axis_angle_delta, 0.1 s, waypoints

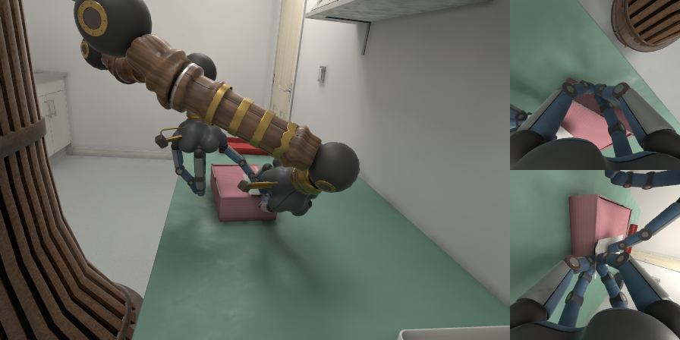R 631 -181 944, -18 80 -57, 60 55 58, 1, tips 0 -7 179, 12 2 179, 1 13 178, -11 3 180. L 465 -126 932, 5 0 -100, -100 1 -5, 130, tips 0 10 179, 12 -1 180, 4 -140 160, -12 0 180. Base. Camera 483 -849 1266, 15 92 -36, 99 -12 9

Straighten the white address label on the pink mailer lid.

right position: 0.1 -0.1 -0.1; rotation: -0.59 -0.33 -0.74 0.2; gripper: 0.0; thumb: 0.0 1.4 -0.9; index: -1.8 -0.5 -1.1; middle: -0.2 -1.5 -0.9; ring: 2.1 -0.3 -1.3
left position: -0.3 1.0 1.3; rotation: 0.63 -0.48 0.61 0.4; gripper: 12.8; thumb: 0.0 -0.2 -0.1; index: -0.4 0.1 -0.2; middle: -1.2 0.1 0.1; ring: 0.4 0.1 -0.2
base: 0.0 0.0 0.0
